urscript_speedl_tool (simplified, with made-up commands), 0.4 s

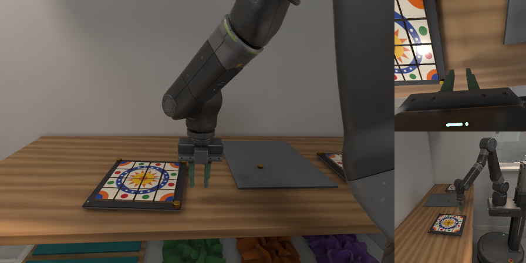R 14 327 502, 0 100 0, 100 0 3, 27. Base. Camera 387, 1 34 94, 100 -3 0

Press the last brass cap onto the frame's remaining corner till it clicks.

speedl(in_tool([0.148, 0.188, 0.002, 0.00, -0.01, 0.66]), a=5)
rq_move(192)
set_base([0.000, 0.000, 0.000])
